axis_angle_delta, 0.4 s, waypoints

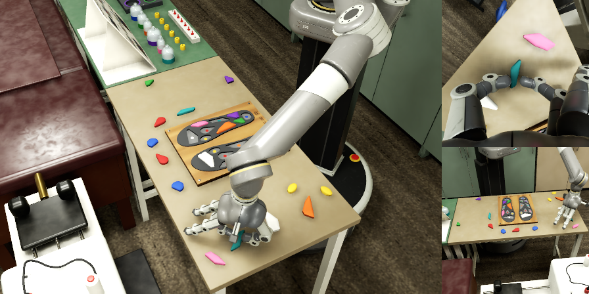R 756 82 15, 1 -6 -100, 24 -97 6, 16, tips 0 -21 158, 30 122 159, 0 18 160, -30 122 159. Base. Camera 1302 375 986, -59 -37 -72, -52 85 -1

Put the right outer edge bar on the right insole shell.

position: 0.0 0.0 -0.7; rotation: 0.10 -0.99 -0.12 0.2; gripper: 1.5; thumb: 0.0 0.2 0.0; index: 0.0 0.3 -0.3; middle: 0.0 -0.2 0.0; ring: 0.0 0.3 -0.3
base: 0.0 0.0 0.0
